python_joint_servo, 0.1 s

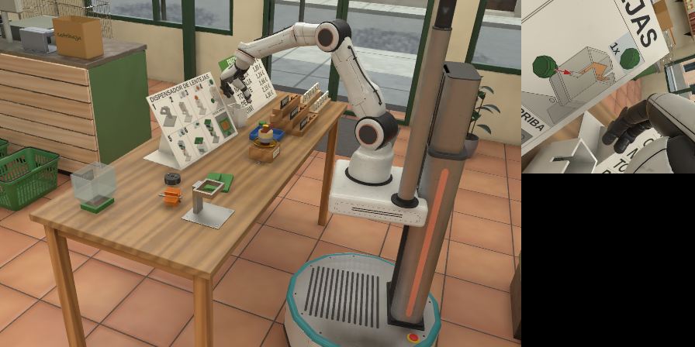R joints 27 30 84 -56 39 15, 666 -429 149, -22 -41 -88, 87 -49 1, 96, tips 21 8 177, 33 125 178, 9 125 178, -14 57 94, -30 56 85. Torso joints 430. Base. Camera 149 1559 851, 17 -86 -47, -97 -22 4
arm.servo_j([0.471, 0.530, 1.472, -0.979, 0.685, 0.256])
arm.gripper.move(0.096)
arm.move_thumb(0.021, 0.008, 0.177)
arm.move_index(0.033, 0.125, 0.178)
arm.move_middle(0.009, 0.125, 0.178)
arm.move_ring(-0.014, 0.057, 0.094)
arm.move_little(-0.030, 0.056, 0.085)
torso.move(0.430)
base.move(0.000, 0.000, 0.000)

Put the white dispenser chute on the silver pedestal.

arm.servo_j([0.467, 0.546, 1.468, -0.992, 0.680, 0.276])
arm.move_thumb(0.022, 0.008, 0.177)
